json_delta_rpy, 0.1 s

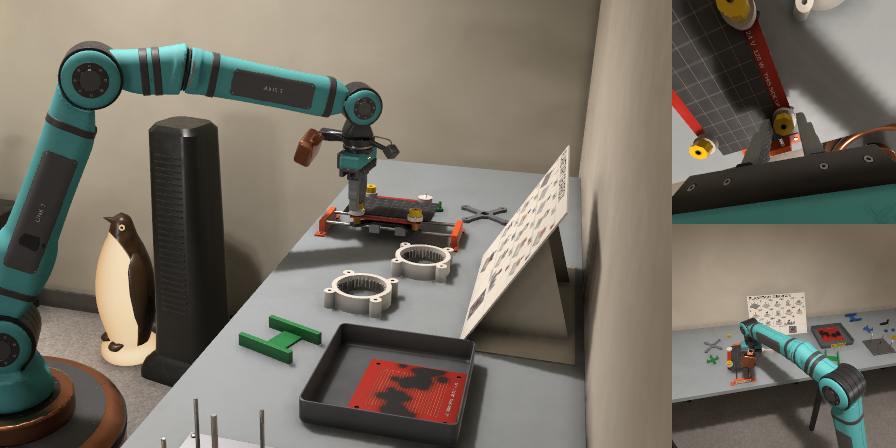R 836 -19 91, 1 0 -100, -59 -80 -1, 34. Base. Camera 358 -1676 687, 23 91 -35, 97 -24 2

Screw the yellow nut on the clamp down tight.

{"arm": {"position": {"x": -0.3, "y": 0.4, "z": 0.0}, "rotation": {"roll": 0.0, "pitch": 0.0, "yaw": 0.1}, "grip": 0.18}}
